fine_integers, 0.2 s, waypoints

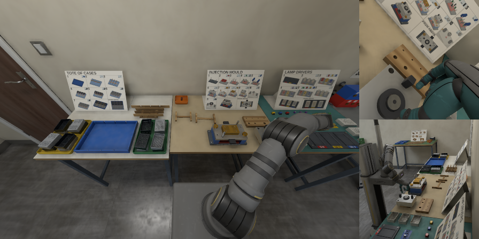R 449 -407 115, 0 0 -100, 100 1 0, 25, tips 13 13 105, 13 66 105, 5 37 63. Base. Head 0 48. Camera 18 158 675, 67 0 -74, 0 -100 0
44867,-40726,11456,-22124,-22282,-75,2549,1279,1325,10452,1279,6590,10535,549,3678,6267,0,0,0,4,8375

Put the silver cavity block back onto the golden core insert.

44785,-40587,11224,-22134,-22278,-65,2529,1269,1299,10453,1266,6577,10459,549,3599,6216,-13,22,0,23,8393
